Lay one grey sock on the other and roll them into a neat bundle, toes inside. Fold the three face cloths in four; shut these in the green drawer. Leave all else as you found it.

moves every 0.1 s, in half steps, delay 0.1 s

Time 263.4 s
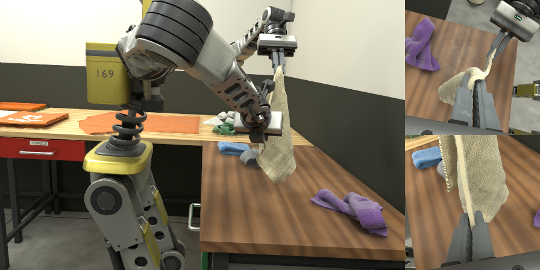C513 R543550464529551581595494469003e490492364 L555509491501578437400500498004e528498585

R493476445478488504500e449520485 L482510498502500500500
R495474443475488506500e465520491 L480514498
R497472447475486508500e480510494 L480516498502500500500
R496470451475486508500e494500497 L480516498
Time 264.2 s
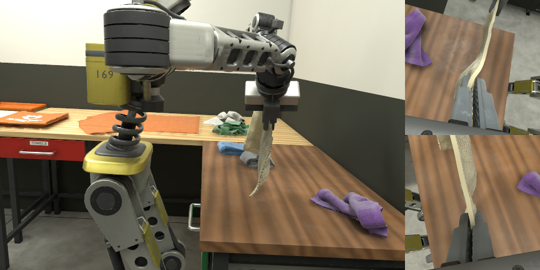C513 R541538442512578562599495487003e480496362 L547516490501580440400500498004e527500587

R502472476480490504500 L484522499
R502474480482490504500 L484520499
R501474484482490504500 L484520499
R501476486484492505500 L486520499502500500500
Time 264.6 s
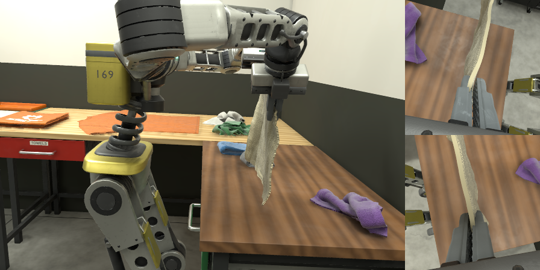C513 R542531437505587550600497495003e484491363 L543521490502580440400500498004e526502588

R501478490486494505500 L490518499
R501480492488494503500 L490516499e498500502
R500484496490494501500 L492512501e495498506
hold
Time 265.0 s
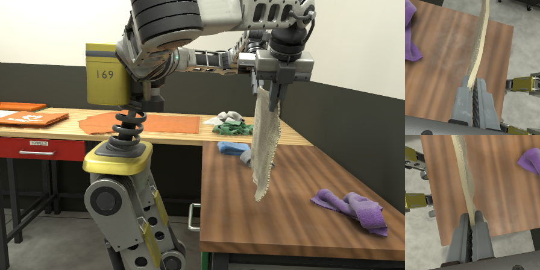C513 R542527435500592540600499501003e488486365 L541525489502581441400500498004e525504589

hold
L500502500
hold
hold
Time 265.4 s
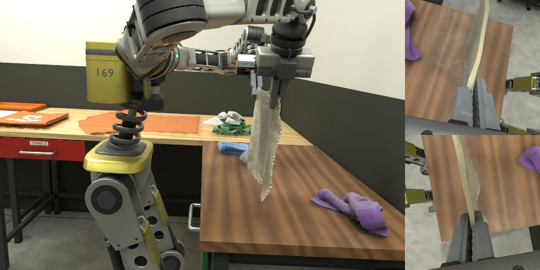C513 R542526434500593537600500502003e489484366 L540526489502581441400500498004e525503589

hold
hold
hold
hold
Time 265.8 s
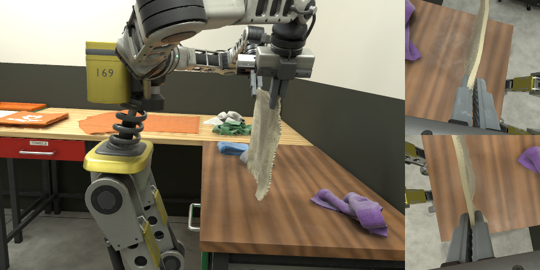C513 R542526434500593538600500502003e489484366 L540526489502581441400500498004e525503589

hold
hold
hold
hold
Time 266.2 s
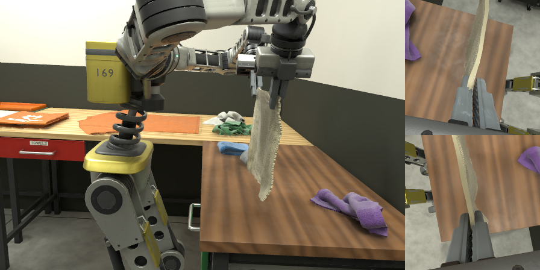C513 R542526434500593538600500502003e489484365 L540526489502581441400500498004e525503589

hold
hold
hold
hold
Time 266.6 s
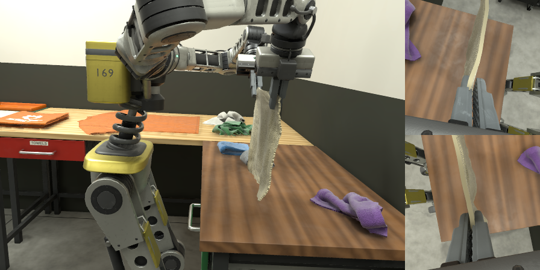C513 R542526434500593538600500502003e489484365 L540526489502581441400500498004e525503589

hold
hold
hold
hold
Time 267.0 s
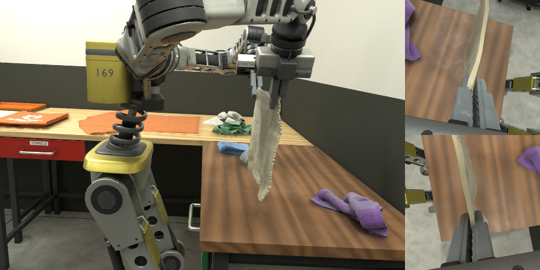C513 R542526434500593538600500502003e489484365 L540526489502581441400500498004e525503589

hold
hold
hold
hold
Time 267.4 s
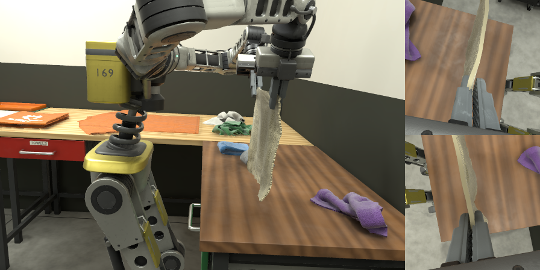C513 R542526434500593538600500502003e489484365 L540526489502581441400500498004e525503589

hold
R488514499 L486516501502500500500
R474530498 L474530502504500500500
R472538498 L472536501506500501500
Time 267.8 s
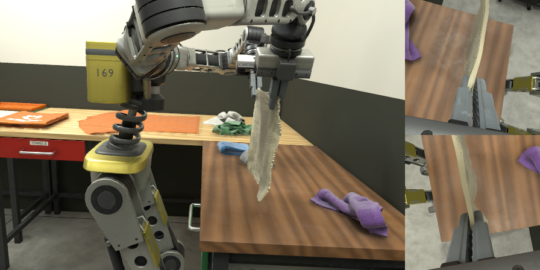C513 R541527434500593538600500502003e488485365 L539527489501581441400500498004e525504589

R478538498500500502500 L476538500
R488538499499500506500 L488540501504500504500
R498538498499500508500 L500540502501500508500
R510538499499500510500 L512538501501500510500
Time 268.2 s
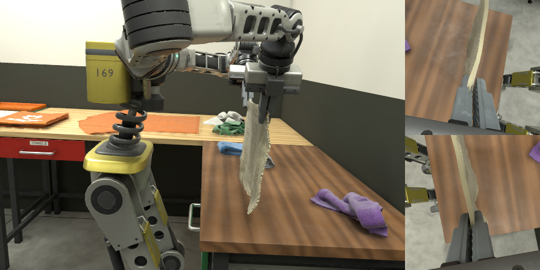C513 R536535434498593538600501502003e485489364 L534535489501583444400499498004e524507589

R522534500499498510500 L524532502501500510500
R532528501499498508500 L530528503499500510500
R536524499501500508500 L536526503499500508500
R538522499501500508500 L540524502501500508500
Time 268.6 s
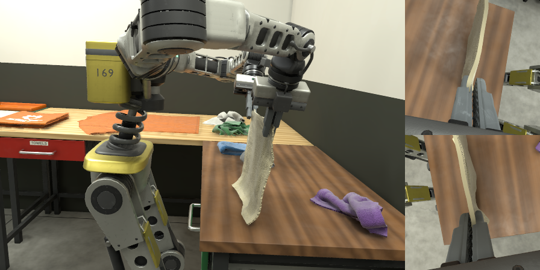C513 R540542434492592537600508503003e491488366 L538542489494582444400491498004e524512589

R542522500499500508500 L542522502501500508500
R542524500499500506500 L542524504499500506500
R542524502500500504500 L542524504500500504500
R542524500500500504500 L542524502
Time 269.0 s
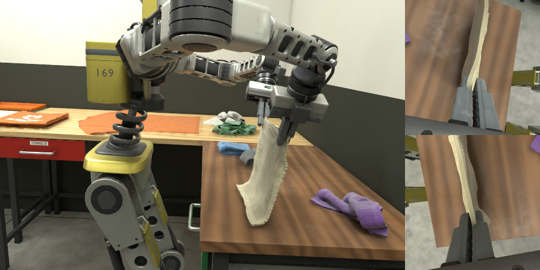C513 R549548434486592537599514502003e500487370 L547548490490582444401486498004e525515586

R542524500e538496525 L542524502500498502500
R542526500500500502500e534496525 L542526504500498504500e507504489
R540524502 L540526504
R540526500 L542524502
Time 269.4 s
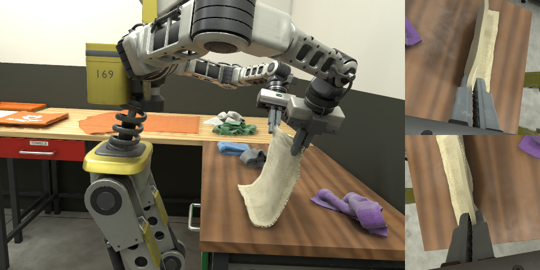C513 R558553435484591537599516502003e508487375 L556553490488582443401483497004e527517583

R540528500 L540528502502500500500
R540528500 L540528502502500498500
R540530500500500498500 L540530504500500496500
R536532499500500496500 L536532503
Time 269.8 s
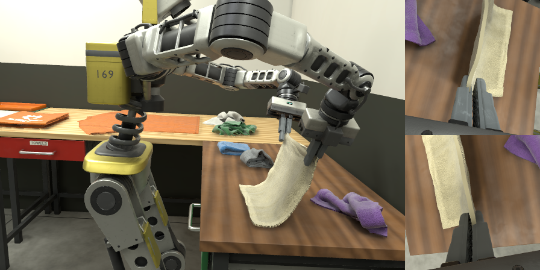C513 R566559435484591537599517502003e515489379 L564559490488582444401483498004e529519579

R532534501501500494500 L532534503501500494500
R524538500499500486500 L526538502501500484500
R518540498500500478500e495506493 L520538502500500478500
R510524499499502484500e495504493 L510524501499500484500
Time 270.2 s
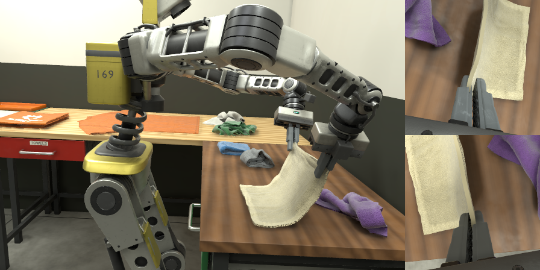C513 R573567435489592537599511503003e519493382 L571567490492583444401490498004e529522576

Re494500495
R502502498500500498500 L502502502
hold
hold
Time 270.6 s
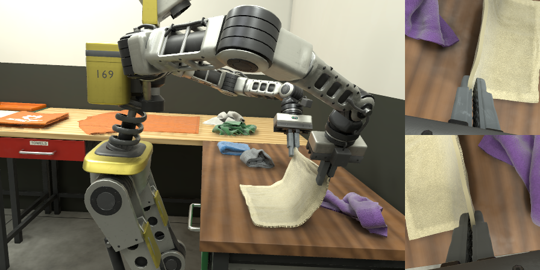C513 R574570435496593537600504502003e518493381 L572570490498583444400496498004e528523577

hold
hold
R488502495501500490500 L488504499501498490500
R477506492500498478500 L476506496502498480500
R471506491500498474500 L470506495502498476500
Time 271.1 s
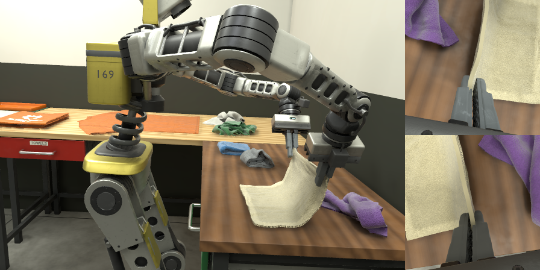C513 R573570435500593538600499502003e516493380 L571570490503583444400501497004e527524578

R473506492500500476500 L470508495502498476500
R473510492502500480500e455514468 L470510495500498480500
R473510492502498482500e455518470 L470510495500498482500
R473512492500498482500 L470512495501498484500
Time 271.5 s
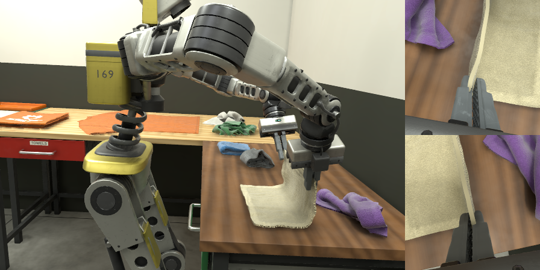C513 R566572433515591538598482503003e506494372 L564572488517581445402518496004e524525583

R472514494500498482500 L472514496501498484500
R472514494502498482500e456522478 L472516498501500484500e489508509
R472516494501500484500e458524480 L472516498501500484500
R474518496499500484500 L472518498501500484500
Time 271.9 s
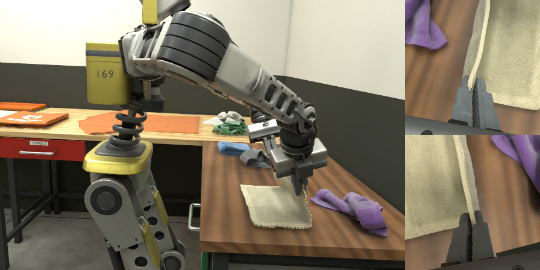C513 R560575432526588539595470504003e497498367 L558575487527579445405530496004e521527586

R476518498499500484500 L474520500501500486500
R474518498501500484500 L474520500501500486500
R474520498501500484500 L474520500501498484500
R476520498501500486500 L474520500499500484500
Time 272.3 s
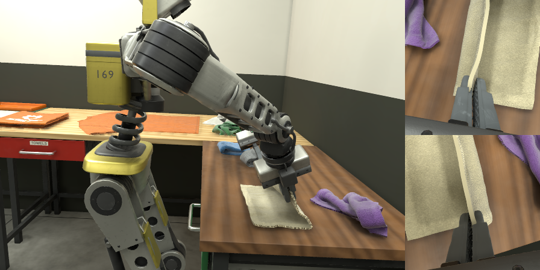C513 R555579432536584539591459504003e490501364 L552579487536576446409540496004e518532587

R476520498501500488500 L476520500499500486500
R476522496501500488500 L476522500501500488500
R476524498501500488500 L476524500501500488500
R478524498499500486500 L478524500501500488500
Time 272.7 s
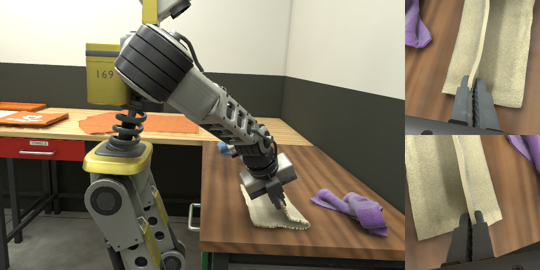C513 R549584431544580540587450504003e484503363 L547584486544572446413550496004e513538587

R480524498499500486500 L478524500501500488500
R480526496501502486500 L478526500501500486500
R482524496501502488500 L482524500501500486500
R488514499501500492500 L490514501
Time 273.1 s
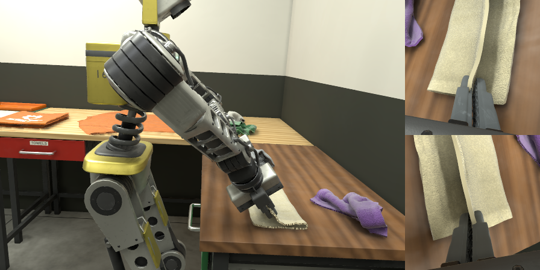C513 R545590431552575540581442503003e481506362 L542590486551567446419558496004e508545587

hold
L500502500
hold
R500500498498500500510 L500500500500500498508
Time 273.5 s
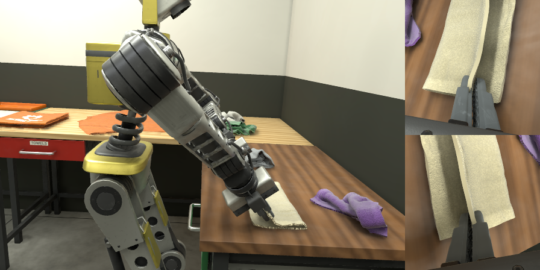C513 R544591431554574540580440503003e480507362 L541591486552566446420560496004e506547587

R500498498500500500509
R500496500500500500509 L500498502500500500510
L500496500
R500496498 L500494502
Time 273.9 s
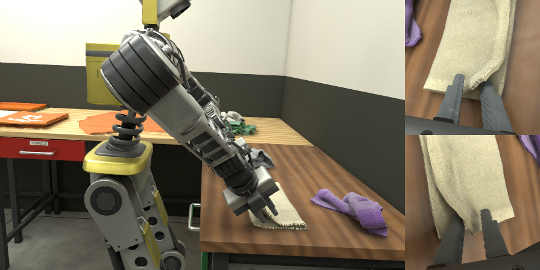C513 R544590431554574540580440504022e480507362 L541591486552566446420560496022e506547587

R496490482 L494490518
R491486463500500500506 L489486535502498502506
R492482459495502506500 L486482539505496507500
R493480461491504513500 L489480535511496513500
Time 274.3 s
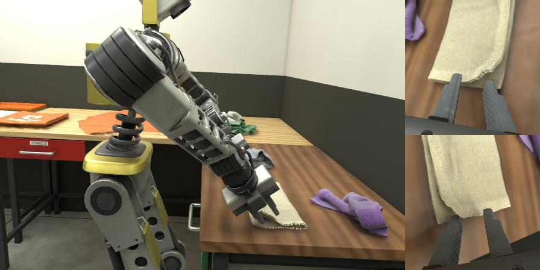C513 R543588425553575539580441504028e475505361 L539588491552568448419559496028e504545591

R497476468490504517503 L491478529514496519504e525462508
R508472479490506521500 L499476514518502522500
R519468488490510523503 L504476498522508526504
R525468490488512523500 L509476491522510528500
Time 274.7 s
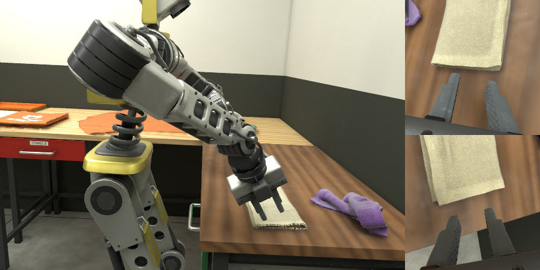C513 R544582419544584531588453504034e470503360 L538583496541580457412547503036e509537593

R527468490488512523500 L509476489522512528503
R529470493490512523500 L505478488522512528500
R530472497490512523504 L505480486520512524500
R534476501490508519500 L506486480518520518500
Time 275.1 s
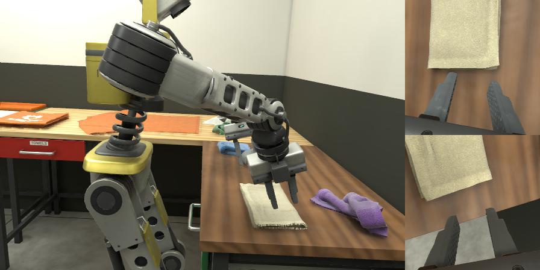C513 R550575418530593520595469499038e479502361 L540578494520593468405527517039e522529584

R538482503491504513500 L506490476515528509504
R540486506493502511500 L508494473512532503500
R541488510493502511500 L509498471512532501500
R543490512493502511500 L509500469512532501500
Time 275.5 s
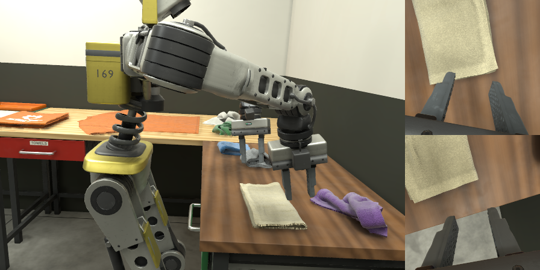C513 R558571419520597513598480497038e492501365 L541576488508597476410518539043e529524574

R543490512493502511504 L509502467512534501503
R543490512491502513500 L509502467512534501500
R543490512491502513500 L507502468512532501500
R543490512493502511500 L509502469512532501500
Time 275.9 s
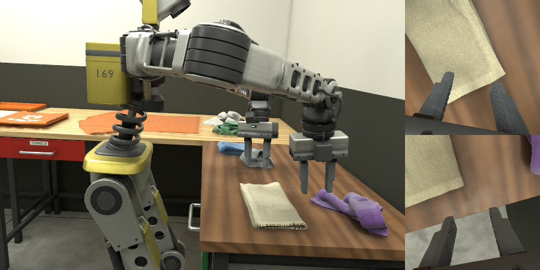C513 R567569421510599507599490497042e506500371 L543576481502599484423512562046e534521563

R543490512493502511500 L509502469512534501503
R543490512493502511500 L509502469512534501500
R537492511493502509503 L511504469512534501500
R521496508495502506500 L509506469510534501500
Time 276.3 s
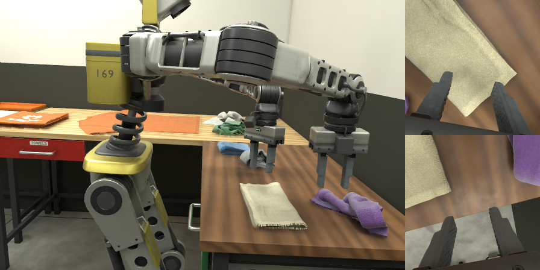C513 R577567424502600501600499496042e517499380 L545577474498600494441504581049e536519551

R506498503 L509510469508534501500
L509512469504534498500
L509516469500534496503
L509518471500534496500
